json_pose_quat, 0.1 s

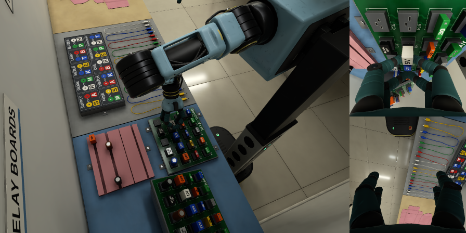R 460 84 1183, 0 0 -100, 0 100 0, 112, tips 19 -66 131, 19 66 131, -19 66 131, -19 -66 131. L 110 359 877, -48 14 -87, -22 -97 -3, 13, tips 19 14 129, 19 -15 131, -19 -4 126, -19 5 127. Base. Camera -224 670 1684, 39 -36 -85, -55 -83 10
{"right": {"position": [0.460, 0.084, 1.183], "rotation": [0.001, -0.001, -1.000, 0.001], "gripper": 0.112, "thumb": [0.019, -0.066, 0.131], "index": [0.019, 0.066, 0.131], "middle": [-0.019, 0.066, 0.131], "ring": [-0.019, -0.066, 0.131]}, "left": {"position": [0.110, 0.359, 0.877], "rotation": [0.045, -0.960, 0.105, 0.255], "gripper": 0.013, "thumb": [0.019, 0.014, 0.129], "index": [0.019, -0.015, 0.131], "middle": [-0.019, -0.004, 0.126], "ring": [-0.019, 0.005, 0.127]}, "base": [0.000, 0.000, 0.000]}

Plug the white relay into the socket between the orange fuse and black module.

{"left": {"position": [0.108, 0.361, 0.873], "gripper": 0.000, "thumb": [0.019, -0.018, 0.108], "index": [0.019, 0.033, 0.089], "middle": [-0.019, 0.032, 0.093], "ring": [-0.019, -0.031, 0.094]}}
